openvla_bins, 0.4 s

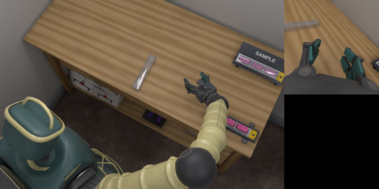R 246 -64 1597, -28 -48 83, 93 -35 11, 72. Camera 1567, -3 -37 -93

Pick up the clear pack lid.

103 120 130 128 137 153 163
